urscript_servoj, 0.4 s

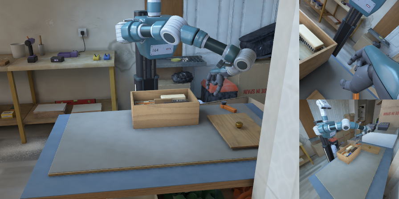R joints 100 -20 -140 38 -14 113 41, 469 109 128, -21 -15 -97, -97 -7 22, 27, tips 15 18 124, 15 76 125, 7 44 74, -10 40 66, -21 39 60. Torso joints 713. Base. Camera 1492 -586 557, -87 33 -36, 36 93 -2
servoj([1.7449, -0.3415, -2.4449, 0.6601, -0.2386, 1.9639, 0.7181])
rq_move(184)
set_thumb([0.015, 0.018, 0.124])
set_index([0.015, 0.076, 0.125])
set_middle([0.007, 0.044, 0.074])
set_ring([-0.010, 0.040, 0.066])
set_little([-0.021, 0.039, 0.060])
set_torso([0.713])
set_base([0.000, 0.000, 0.0000])

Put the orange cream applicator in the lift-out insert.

servoj([1.6655, -0.1732, -2.1217, 0.7742, -0.3403, 1.6848, 1.2335])
rq_move(185)
set_index([0.015, 0.075, 0.125])
set_ring([-0.010, 0.040, 0.065])
set_little([-0.021, 0.040, 0.059])
set_torso([0.714])
set_base([0.000, 0.000, -0.0001])
